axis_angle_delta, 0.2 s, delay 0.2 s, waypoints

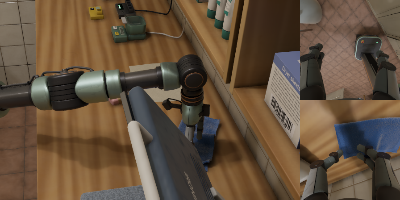R 340 -805 73, 8 -8 -99, 96 28 5, 34, tips 0 -26 146, 12 25 147, -12 25 147. L 314 325 19, 0 0 -100, 0 -100 0, 126, tips 0 75 145, 12 -74 147, -12 -74 147. Camera -523 -1192 917, 68 42 -60, 55 -84 3

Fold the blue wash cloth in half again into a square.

right position: 3.1 -0.3 -0.1; rotation: 0.27 -0.47 0.84 0.2; gripper: 8.4; thumb: 0.0 -2.8 0.0; index: 0.0 2.8 0.0; middle: 0.0 2.9 0.0
left position: 0.0 0.0 0.0; rotation: -0.65 -0.76 -0.03 0.1
